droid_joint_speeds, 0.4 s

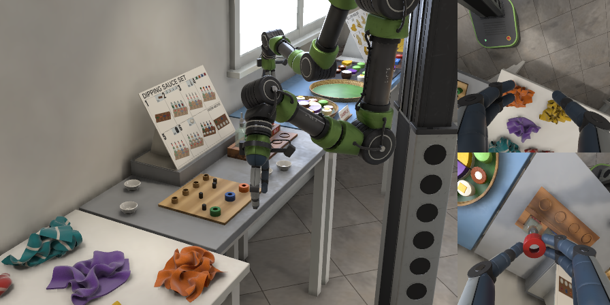R joints 67 19 81 -7 -63 -169, 293 -746 205, -1 4 -100, -22 97 4, 27, tips 0 -23 145, 12 21 146, -12 21 146. L joints 20 -4 129 -35 -100 -134, 388 398 313, 0 0 -100, 17 99 0, 59, tips 0 38 145, 12 -38 146, -12 -38 146. Torso joints 807. Base. Camera 448 1647 968, 0 -92 -40, -100 0 -1

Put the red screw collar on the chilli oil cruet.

[0.00, -0.01, -0.03, 0.00, 0.04, 0.01, 0.90, 0.000, 0.000, 0.000, 0.000, 0.000, 0.000, 0.000, 0.000, 0.000, 0.00, 0.00, 0.00, 0.00, 0.00, 0.00, 0.53, 0.000, 0.000, 0.000, 0.000, 0.000, 0.000, 0.000, 0.000, 0.000, 0.000, 0.000, 0.000, 0.000]
